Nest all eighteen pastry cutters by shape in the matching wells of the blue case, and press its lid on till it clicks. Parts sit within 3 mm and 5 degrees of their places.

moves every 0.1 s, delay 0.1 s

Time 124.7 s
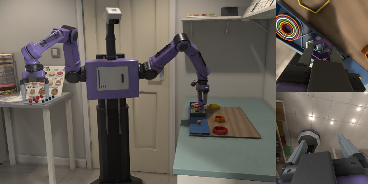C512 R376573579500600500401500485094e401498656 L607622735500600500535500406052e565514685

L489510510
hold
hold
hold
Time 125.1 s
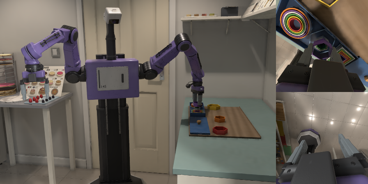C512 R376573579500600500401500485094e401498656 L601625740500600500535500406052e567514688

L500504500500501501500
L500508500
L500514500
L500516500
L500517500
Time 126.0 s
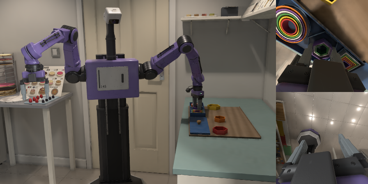C512 R376573579500600500401500485094e401498656 L601633740499600500535500406052e571518691

hold
hold
L500500500
hold
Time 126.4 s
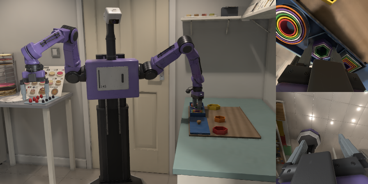C512 R376573579500600500401500485094e401498656 L601634740499600500535500406052e572518691

L500500500500500500510
L500500500500500500505
hold
hold
L500498500
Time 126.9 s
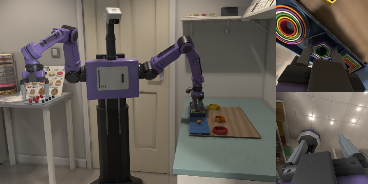C512 R376573579500600500401500485094e401498656 L601634740499600500535500406057e572518691

L500486500
L500473499
L501471496500502500500
L503479490500504500500
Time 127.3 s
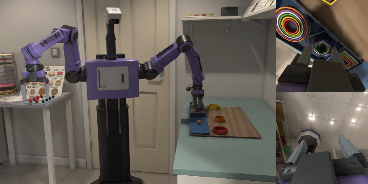C512 R376573579500600500401500485094e401498656 L602629740500600500535500406057e570516690

L509489475500505500500e487497483
L516493460500504500513e485500478
L521496446500504500500e484502474
L522498440500504500500e484503475
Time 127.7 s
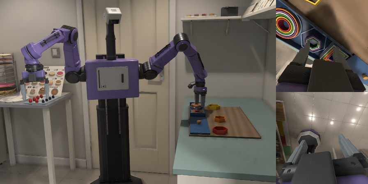C512 R376573579500600500401500485094e401498656 L605624730500600500530500405070e564514684

L523499437500505500500e486505477
L524500437500505500500e488508478
L524500437499505500500e490509480
L524500438499504500500
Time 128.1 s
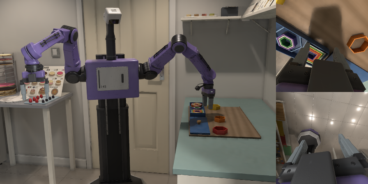C512 R376573579500600500401500485094e401498656 L614624709499600501524501403070e559516675

L523500439499504500500
L522500443500504499500
L518503453
L513505465499503499500e501512491
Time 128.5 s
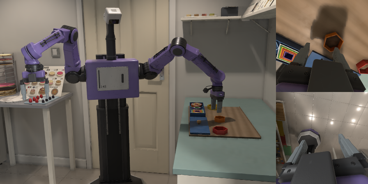C512 R376573579500600500401500485094e401498656 L623624688500600501519501402070e558520669

L507505481499502500500
hold
L501500499
hold
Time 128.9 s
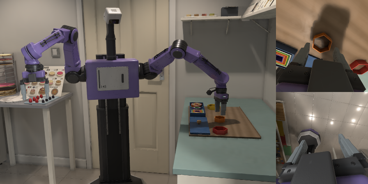C512 R376573579500600500401500485094e401498656 L626626681500600500517500402070e558523667

hold
L500510500
L500519500
L500525500
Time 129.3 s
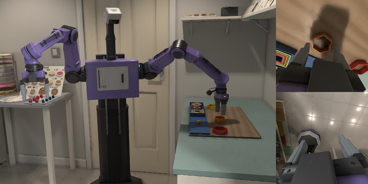C512 R376573579500600500401500485094e401498656 L626627681500600500518500402070e558523667

L500522500
L500516501
L500510500
L500505500
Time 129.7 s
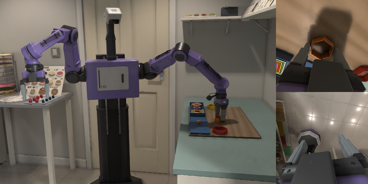C512 R376573579500600500401500485094e401498656 L626635681500600500517500402070e561527667

L500503500500499500484
hold
L500501500
hold
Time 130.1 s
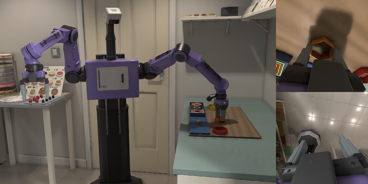C512 R376573579500600500401500485094e401498656 L626636681500600500518500402061e562528667

hold
L500501500500501500491
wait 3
L500487500
L499473501500499500500
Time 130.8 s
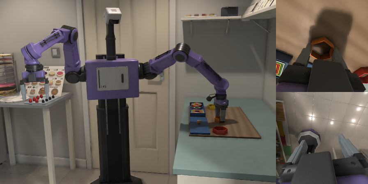C512 R376573579500600500401500485094e401498656 L626636681500600500518500402061e562528667

L498461504500498500500e485480501
L495461511500496500500e485480502
L490471526500496500500e489482505
L485484541500495500500e494483510
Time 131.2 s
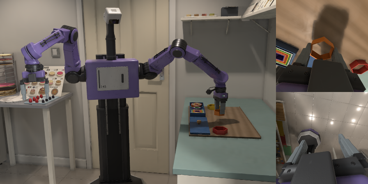C512 R376573579500600500401500485094e401498656 L625623683500600500520500402061e558522667

L480494555500495501500e499485513
L477498561500495501500
L475499564501496501500
L475500564501496500500
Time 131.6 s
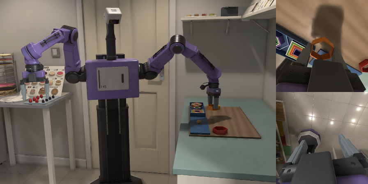C512 R376573579500600500401500485094e401499656 L617621701500600499526499403061e556516672

L475500564501496500500e510492519
L476501564501495500500e513495520
L476503562501495500500e515498521
L478507558501495500500e518500524
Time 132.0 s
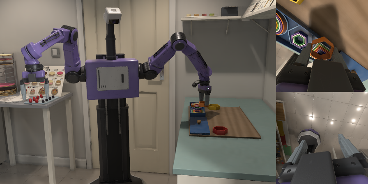C512 R376573579500600500401500485094e401498656 L608621724500600500531500405061e559512679

L482511546e518503522
L487513533501498500500e516505517
L493511517
L497506507500499500500
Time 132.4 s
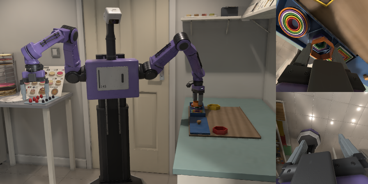C512 R376573579500600500401500485094e401498656 L602624739500600500535500406061e565513687

hold
hold
hold
L500503500500500501500
L500508500
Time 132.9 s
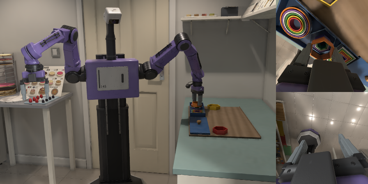C512 R376573579500600500401500485094e401498656 L601625740500600500535500406061e567513689

L500513500
L500516500
L500517500
L500517500
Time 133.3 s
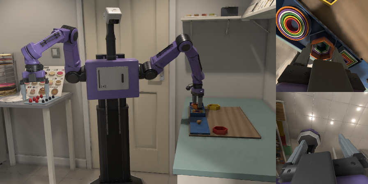C512 R376573579500600500401500485094e401498656 L601630740499600500535500406061e569515690

L500513500
L500509500
L500504500
L500502500
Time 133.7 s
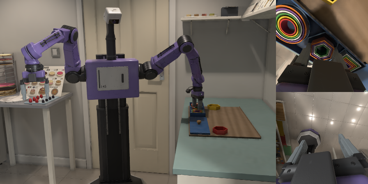C512 R376573579500600500401500485094e401498656 L601634740499600500535500406061e571517692

hold
hold
L500500500500500500510
L500500500500500500505
hold
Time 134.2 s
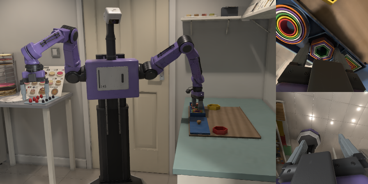C512 R376573579500600500401500485094e401498656 L601635740499600500535500406070e572517692

hold
L500492500
L500478500
L500471498500501500500
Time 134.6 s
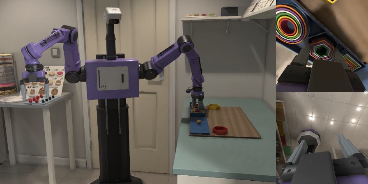C512 R376573579500600500401500485094e401498656 L601633740499600500535500406066e571517692

L500474494500503500500
L500484481500505500500e484493484
L502491465500507500500e481495478
L504495449500508500513e477495473
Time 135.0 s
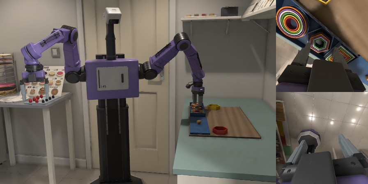C512 R376573579500600500401500485094e401498656 L601625736500600500532500405066e566513688

L504497438500509500500e474496472
L503499434500509500500e473498472
L503500433499509500500e474500474
L504500433499509500500e475502476
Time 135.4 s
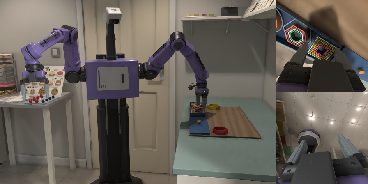C512 R376573579500600500401500485094e401498656 L603624715500600501521501402079e557512677

L505500433499509500500e477503478
L504500432499510500500e478505479
L504499432499510500500e480506480
L504499432499510500500e482508481
